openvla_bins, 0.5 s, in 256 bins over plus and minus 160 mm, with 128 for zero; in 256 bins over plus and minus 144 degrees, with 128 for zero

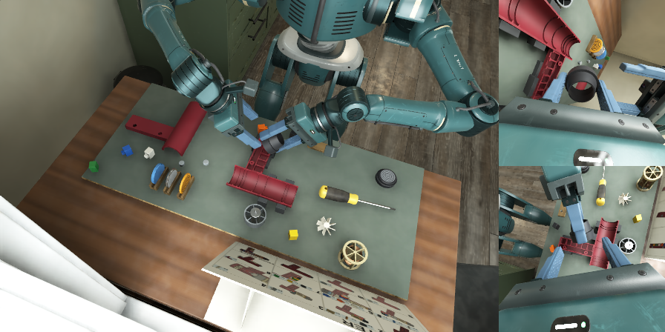R 9 -86 805, 56 39 73, 8 85 -52, 73. L 56 -61 852, -82 36 46, -57 -41 -71, 56. Base. Camera 839, 3 -53 -85

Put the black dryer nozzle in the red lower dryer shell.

130 130 131 128 128 128 169 126 128 128 128 127 128 121 128 128 128
